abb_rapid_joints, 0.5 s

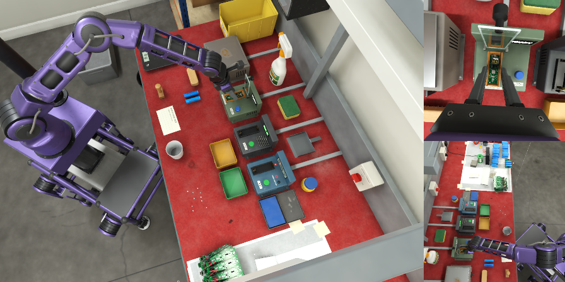R joints -66 61 -35 72 -132 -38 -26, 502 515 65, 25 26 -93, 70 -71 -1, 30. Torso joints 86. Camera 729 -8 958, -22 30 -93, 88 47 -5
MoveAbsJ [-66.4,61.0,-34.7,72.2,-132.3,-37.8,-26.3], vmax, fine, tool0;
g_MoveTo 30.1;
Set_torso [85.9];

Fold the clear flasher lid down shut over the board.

MoveAbsJ [-66.4,49.4,-30.5,80.7,-126.0,-21.8,-36.8], vmax, fine, tool0;
